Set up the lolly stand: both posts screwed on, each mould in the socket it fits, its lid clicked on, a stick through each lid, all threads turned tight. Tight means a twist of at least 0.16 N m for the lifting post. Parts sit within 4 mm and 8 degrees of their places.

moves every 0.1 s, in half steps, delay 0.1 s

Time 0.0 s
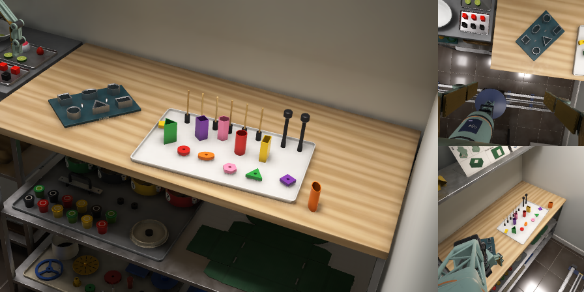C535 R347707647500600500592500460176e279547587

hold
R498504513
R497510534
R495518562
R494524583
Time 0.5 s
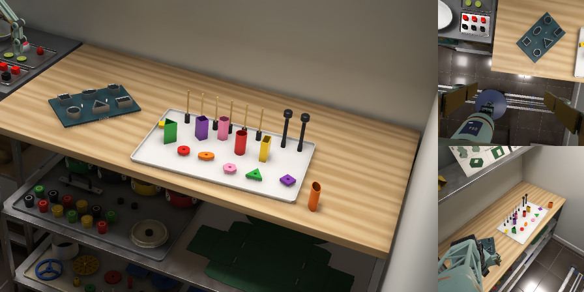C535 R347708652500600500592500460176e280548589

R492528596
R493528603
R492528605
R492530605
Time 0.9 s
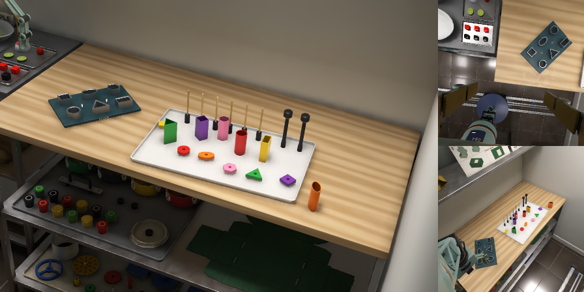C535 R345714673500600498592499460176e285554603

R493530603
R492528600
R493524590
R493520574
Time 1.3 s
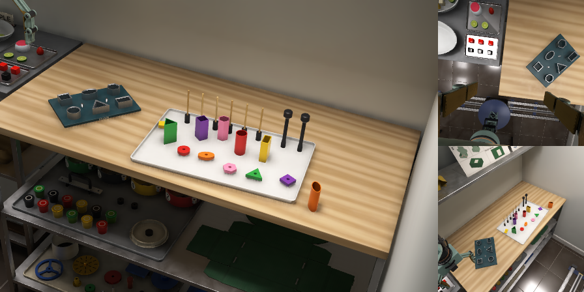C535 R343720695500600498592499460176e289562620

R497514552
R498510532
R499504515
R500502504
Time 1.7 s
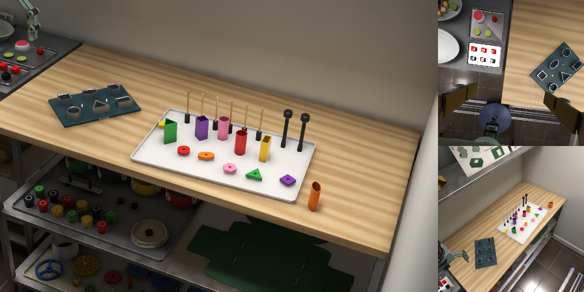C535 R342723706500600499592499460176e290567628

hold
hold
hold
B500498500
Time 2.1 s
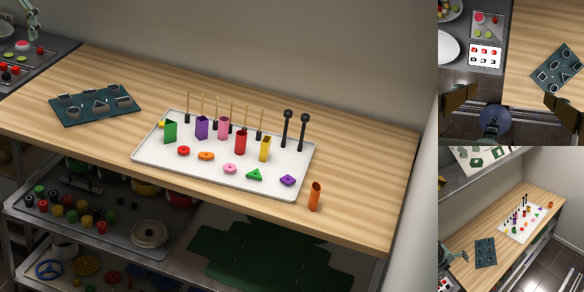C535 R342723706500600500592500460176e290567628

B500494500
B500488500
B500482500
R502500501 B500476500
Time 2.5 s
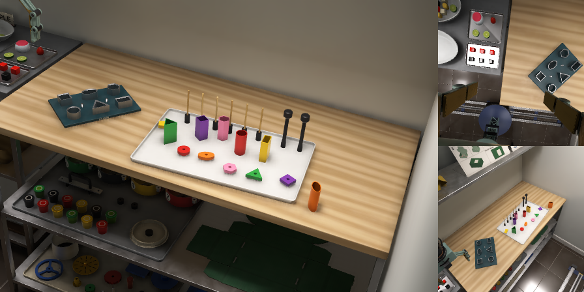C535 R345723704500600500592500460176e293567627

B500471500
B501466500
B501460499
B500455499
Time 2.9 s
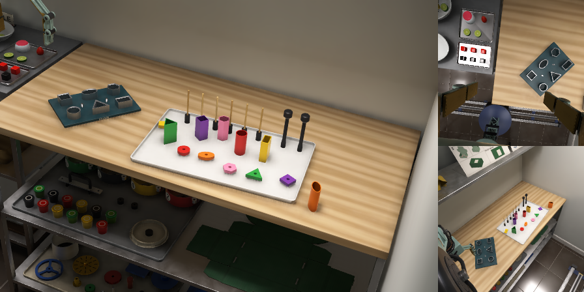C535 R358723700500600500592500460176e304567623

B500451500
B501448500
B501444500
B500440500
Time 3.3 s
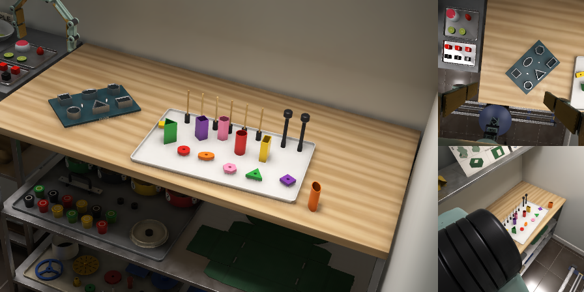C535 R378723691500600500592500460176e323567614

B500437500
R500500500 B501435499
B501433499
B501432499
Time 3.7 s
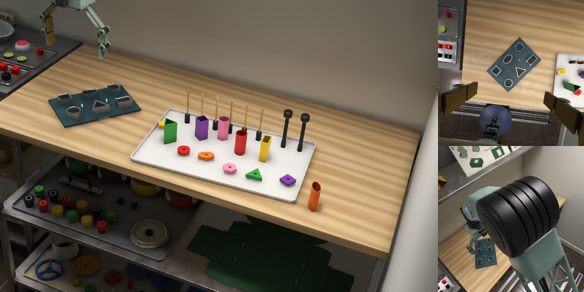C535 R404723680500600500592500460176e349567603

B501432500
B501431500
B501431500
B501432499
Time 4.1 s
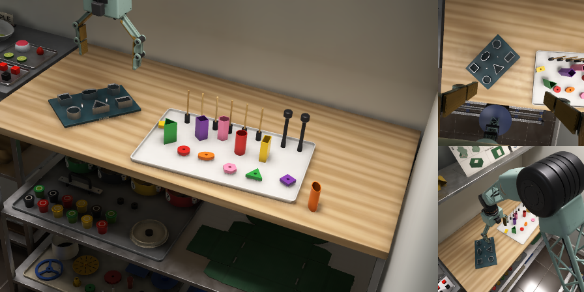C535 R432723668500600500592500460176e377567592

B501433499
B501435500
B501437500
B501440500
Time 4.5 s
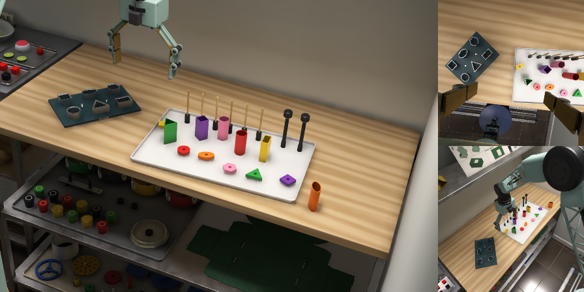C535 R459723657500600500592500460176e404567580

B501443499
B500447499
B500451500
B501455500
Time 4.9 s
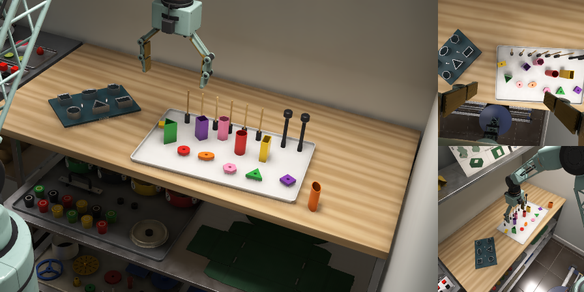C535 R482723647500600500592500460176e427567570

B501459500
B501464500
B500470500
B500476500
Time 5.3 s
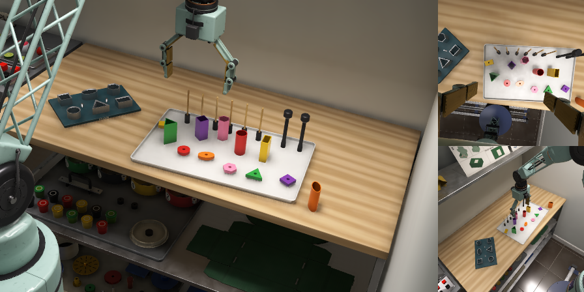C535 R498723641500600500592500460176e444567564

B501481500
B500487500
B500493500
hold
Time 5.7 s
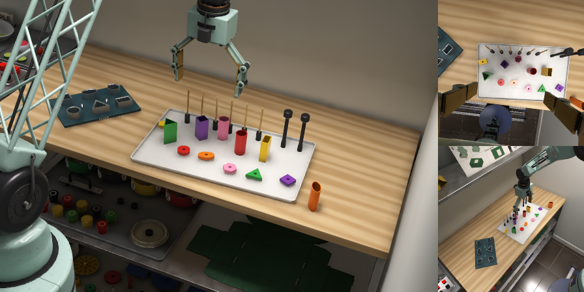C535 R505723637500600500592500460176e453567560

hold
hold
hold
hold
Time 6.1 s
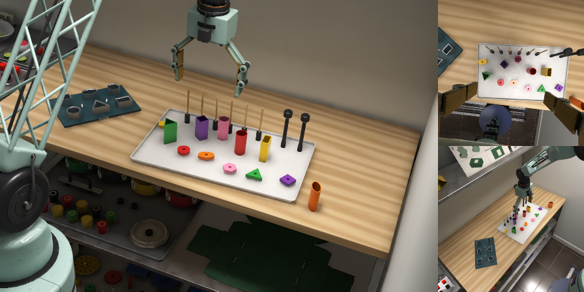C535 R505723638500600500592500460176e452567560

hold
hold
R506478501500492500460
R519454502500482500460
R547444504503468499460
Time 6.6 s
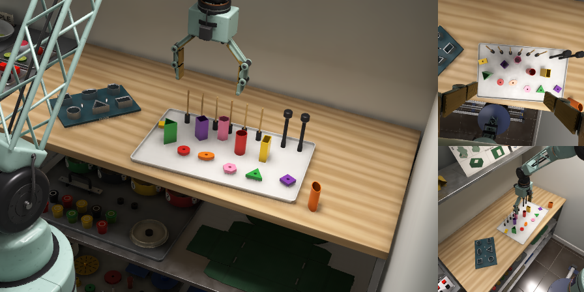C535 R506720638500600500593500464176e452566559

R577454510503454499500
R596474512503446499460
R606494514504446497460
R610510516504446495460
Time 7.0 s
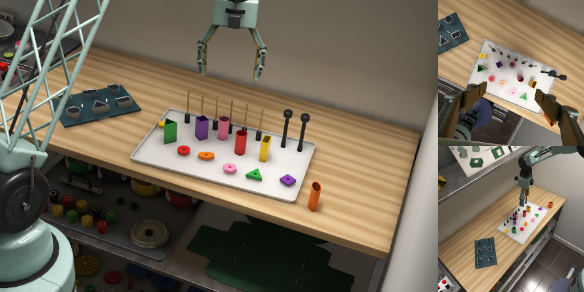C535 R522712640500600502600500499130e458567557

R607522517503444493460
R605530520503444493460
R602538523503446493460
R598546526504446491464
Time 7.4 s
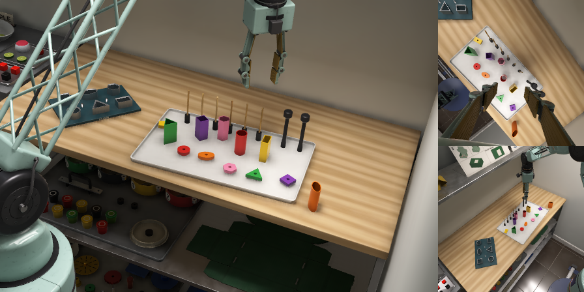C535 R548717645500600504589498545065e476580564

R591550527504446491500
R578554527504450491500
R563556525506458492500
R543552520506474492500
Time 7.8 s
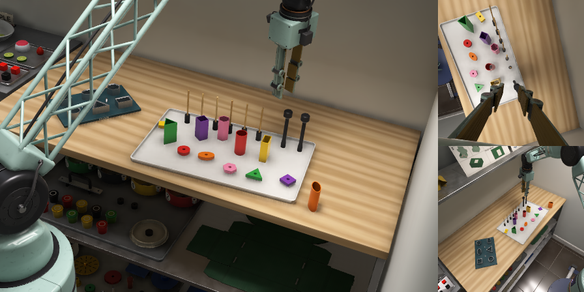C535 R563727650501600506569495572044e486590569

R527546517503486493500
R512536512
R505526504
R500512500
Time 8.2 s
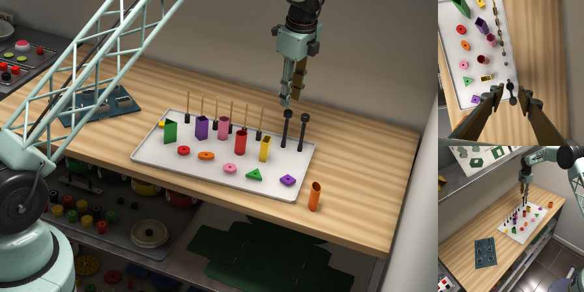C535 R569736653503600507562493578044e491598572

R500504500
hold
hold
R499520502497500501500
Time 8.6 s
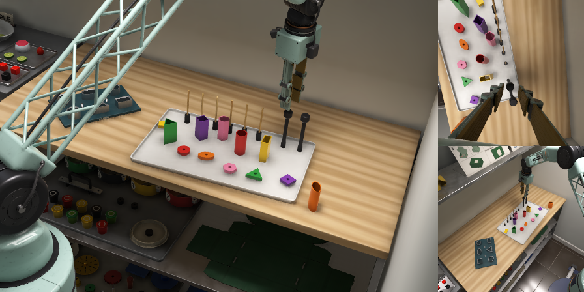C535 R569737653504600508562491578044e491598573

R499540502492500503500
R502552505491500505500
R500548504491500505500
R502536501492500503500
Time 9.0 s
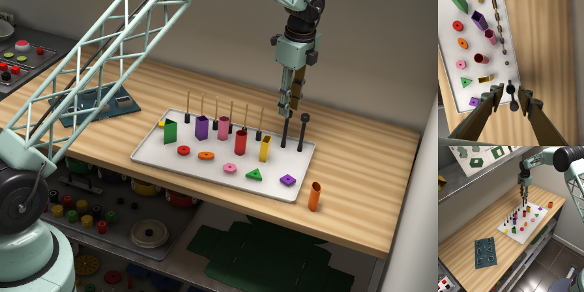C535 R569745653501600503562497578044e494604576

R500524500
R500508500
hold
R500502500500500500500
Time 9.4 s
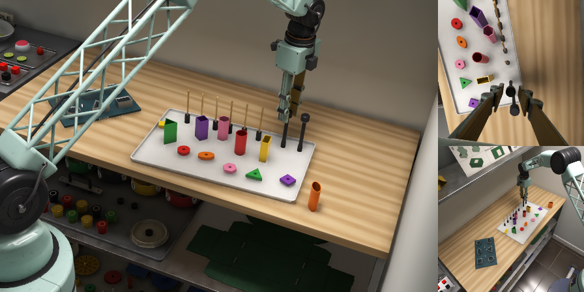C535 R569749653500600500562500578044e496609580

R500500500500500500460
R500500500500500500460
R500500500500500500460
R500500500500500500469
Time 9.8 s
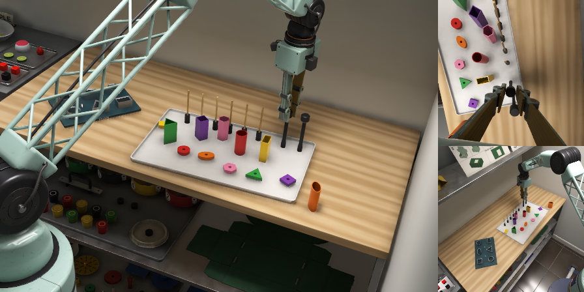C535 R569750653500600500562500579027e496609580

hold
hold
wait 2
R498476499
R495450496500498500500
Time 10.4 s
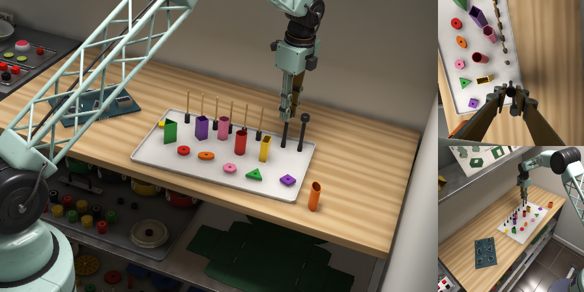C535 R569750653500600500562500579026e496609580

R477430478500492500500
R456432462500482500500
R428440464499474502500
R411450483496470503500
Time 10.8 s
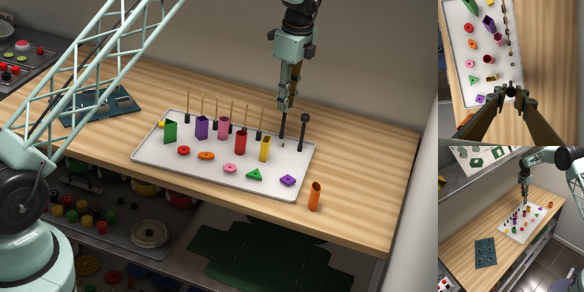C535 R564737649501600501556499583026e490597574

R402460501495468502500
R399464513496468503500
R398466521496468503500
R400468526498468504500
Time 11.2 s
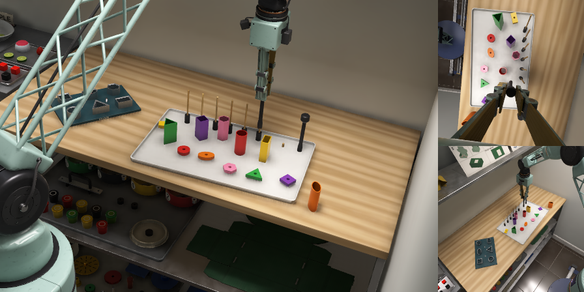C535 R544727648502600501536498593026e475584569

R399470528498466504500
R401472529498466504500
R400474530498468504500
R400474530498468504500
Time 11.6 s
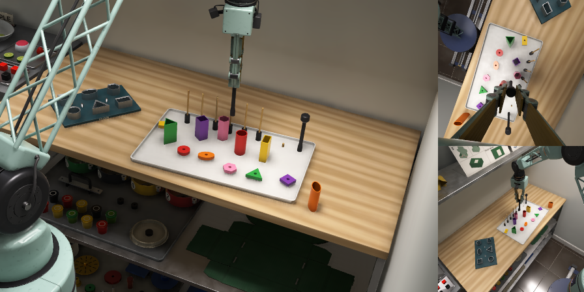C535 R522721653502600501511499599026e461576569

R399474532498468504500
R399476532500468504500
R397480531500466504500
R397480531500466504500
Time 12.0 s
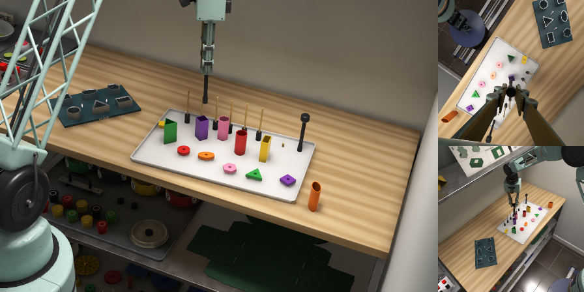C535 R500715659502600500487500599026e449571570

R396482533498468504500
R397484531498468504500
R397488531499468502500
R396490529501468503500
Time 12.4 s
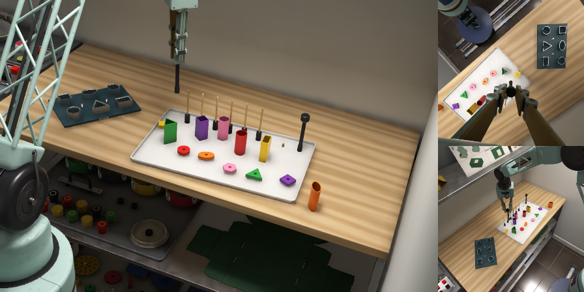C535 R478711666501600500463501593026e437568571

R396494529501466503500
R396496529500466504500
R396500529500468504500
R398504530501468503500
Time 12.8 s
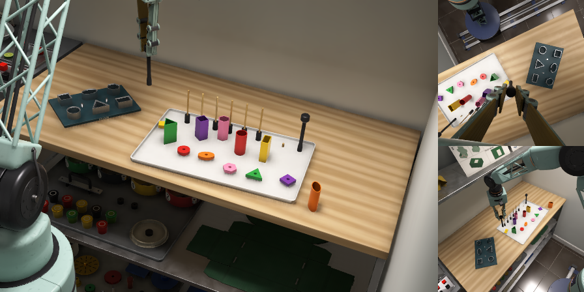C535 R455709672501600500441501581026e426567573

R398510530501468503500
R399516532501468503500
R402524534500468504500
R404532535500468504500
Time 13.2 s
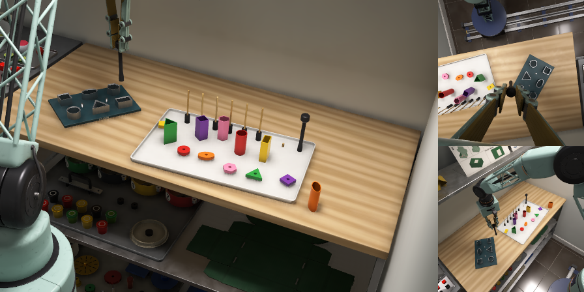C535 R433711678501600500423501564026e416568577

R410544537501468503500
R415550540501468503500
R427554539503472504500
R440556534503474504500
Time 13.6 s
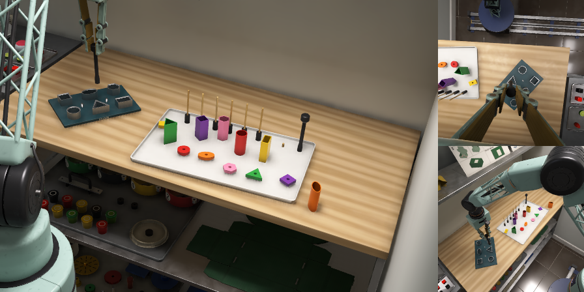C535 R413720686501600499410502543026e407574586

R452554528503476504500
R464550525504482502500
R477544516504490502500
R488538507502496501500
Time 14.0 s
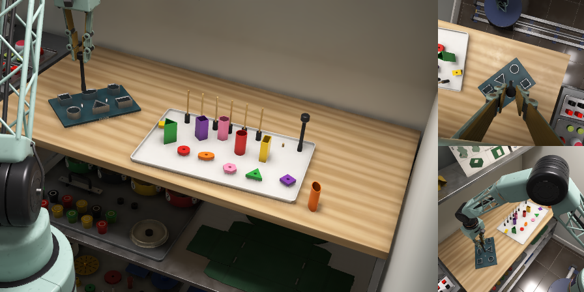C535 R401731692500600499404501526026e401581594

R496530505
R499522502
R502510501
hold
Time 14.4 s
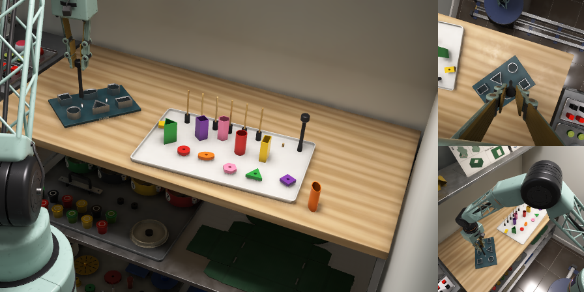C535 R399738693500600499403500525026e400585598

R500500500
hold
R500502500
R500510500
R501518498
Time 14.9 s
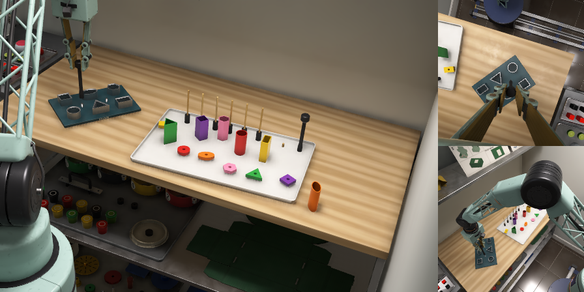C535 R400739693500600500403500525026e400585598

R501522498
R501522498
R500522500
R500520500
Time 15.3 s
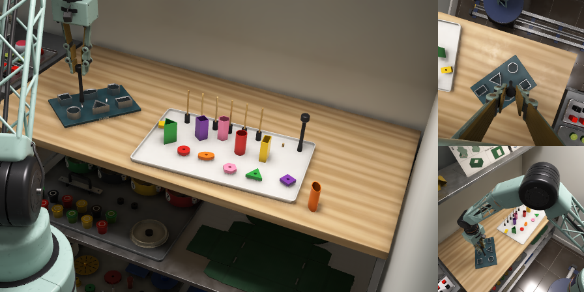C535 R400743693500600500403500525026e401586600

R500516500
R500512500
hold
hold
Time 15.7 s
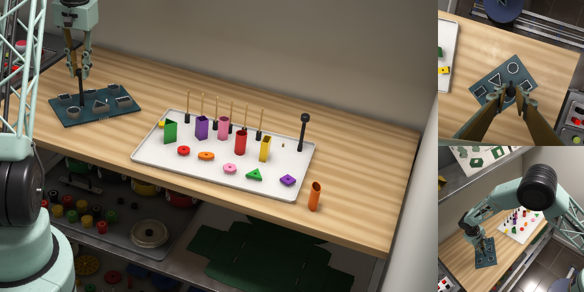C535 R400746693500600500403500525026e401588601

R500506500502534501500
R500506500502568501500
R499506502500580500500
R499506502500580500500
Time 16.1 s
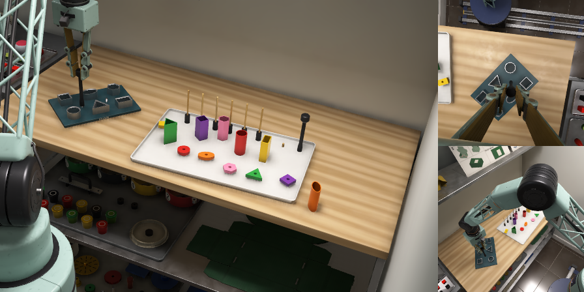C535 R400746693500600500412500548026e401588601

R500506500500580500500
R500506500500582500500
R500506500500582500500
R500506500500580500500
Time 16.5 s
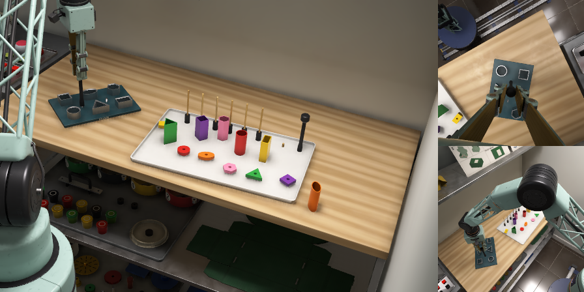C535 R400746693500600500456500590026e401588601

R500506500500582500500
R500506500500582500500
R500506500500582500500
R500506500500580500500
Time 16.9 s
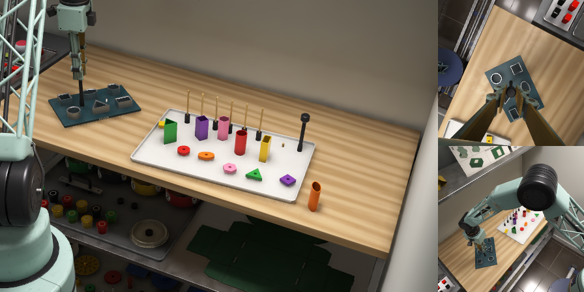C535 R400746693500600500515500599026e400588601

R500504500500580500500
R500504500500582500500
R500504500500582500500
R500504500500582500500
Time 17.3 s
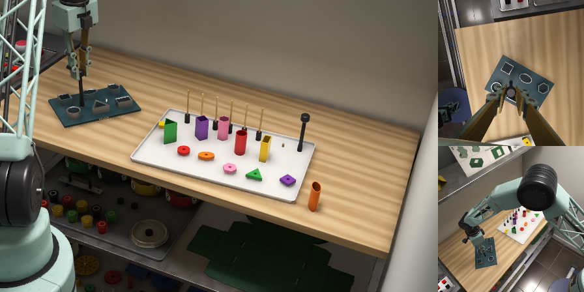C535 R400746693500600500569500572026e400588601

R498504499500582500500
R498504499500580500500
R499504497500580500500
R499504497500582500500
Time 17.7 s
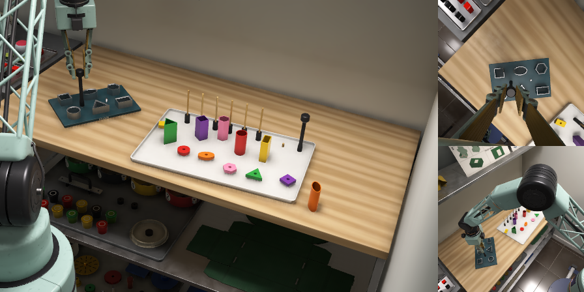C535 R400746693500600500598500519026e400588601

R498504499500582500500
R498504499500582500500
R498504499500582500500
R498504499500580500500
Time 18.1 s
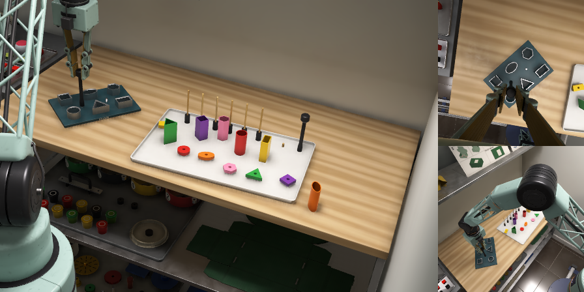C535 R400746693500600500591500459026e400588601

R498504499500580500500
R498504499500582500500
R498504499500582500500
R498504499500582500500
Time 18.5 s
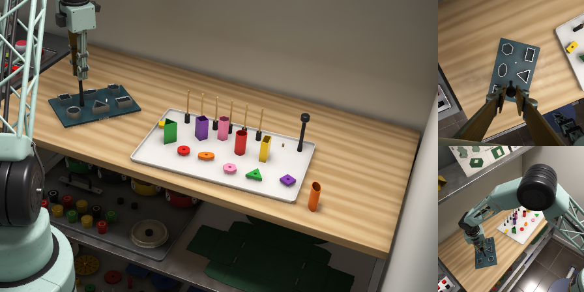C535 R400746693500600500544500410026e401588601

R498504499500582500500
R498504499500580500500
R498504499500580500500
R498504499500582500500
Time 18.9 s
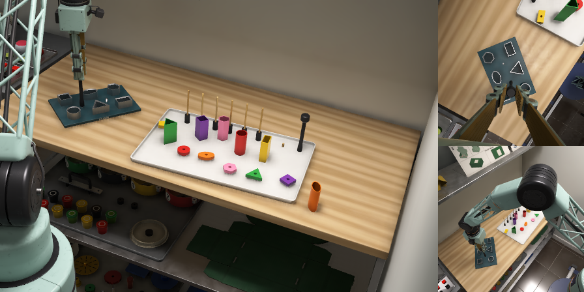C535 R400747693500600500492500400026e401588601

R498504499500582500500
R497504501500582500500
R497504501500580500500
R498504499500580500500
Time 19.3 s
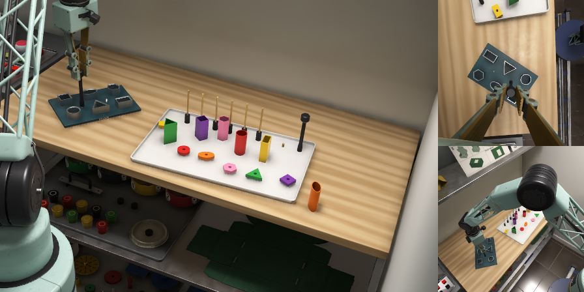C535 R400747693500600500436500423026e401588601

R498504499502582501500
R497504501500572500500
R497504501500540500500
hold
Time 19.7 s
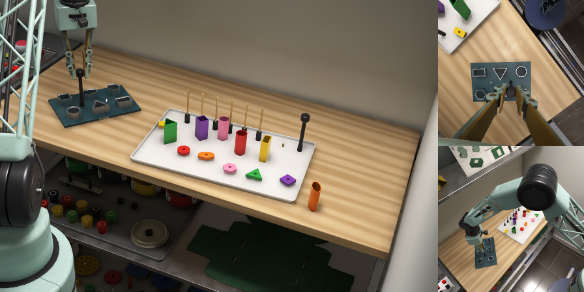C535 R400747693500600500404500471026e401588601

hold
R499504502500502500512
hold
hold
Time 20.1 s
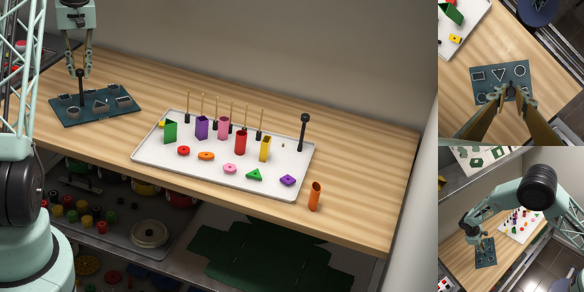C535 R400747693500600500403500477026e401588601

hold
R500500500500498500500
R500498500500476500500
R500500500500444500500
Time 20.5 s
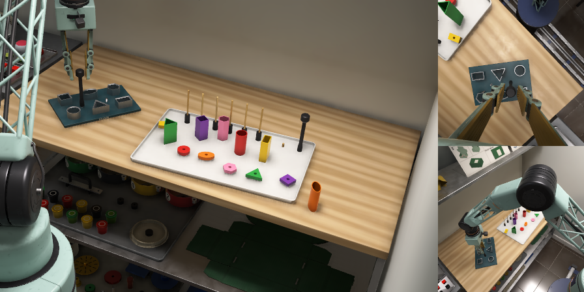C535 R400747693500600500403500474038e400588601

R500500500500424500500
R500500500500420500500
R500500500500420500500
R500500500500420500500
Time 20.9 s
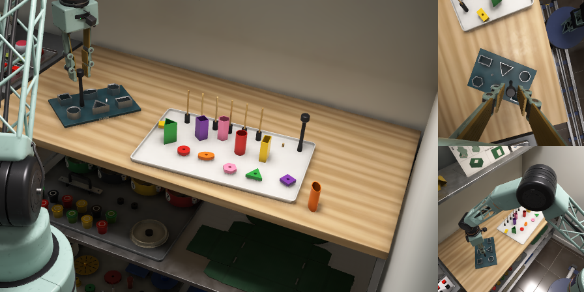C535 R400747693500600500438500421038e400588601

R500500500500420500500
R500500500500420500500
R500500500500420500500
R500500500500420500500
